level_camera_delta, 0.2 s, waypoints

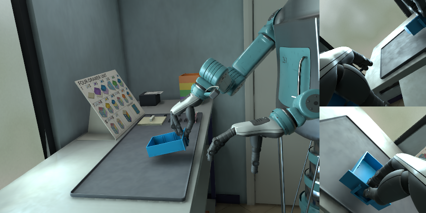R 52 295 804, 0 100 0, -98 0 21, 0, tips 16 40 124, 21 51 126, 9 52 125. L 155 302 596, -42 91 1, 91 42 -2, 96, tips 15 12 123, 21 -106 124, 4 -106 125. Base. Camera 1184, -2 23 97, 100 9 0

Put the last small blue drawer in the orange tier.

R499476501500501500500t505538477i497471484m496486492 L500499500500500499500 B501500500
